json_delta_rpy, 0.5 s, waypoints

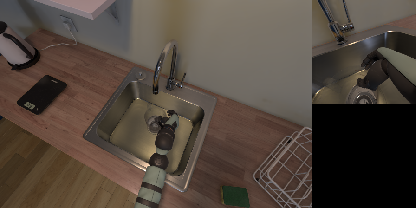R 588 134 858, 38 61 -70, 81 -58 -7, 36, tips 15 21 124, 23 72 126, 5 72 126, -13 73 121, -34 73 110. Base. Head 26 61. Camera 259 29 1612, 43 21 -88, 44 -90 0

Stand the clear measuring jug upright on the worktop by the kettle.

{"arm": {"position": {"x": 0.3, "y": 0.0, "z": 0.1}, "grip": 0.22, "thumb": {"thumb_x": 0.0, "thumb_y": 6.8, "thumb_z": 0.0}, "index": {"index_x": -1.3, "index_y": -9.5, "index_z": 0.1}, "middle": {"middle_x": 0.0, "middle_y": -9.5, "middle_z": 0.0}, "ring": {"ring_x": 0.2, "ring_y": -7.7, "ring_z": 0.0}, "little": {"little_x": 1.5, "little_y": -6.7, "little_z": 0.0}}}
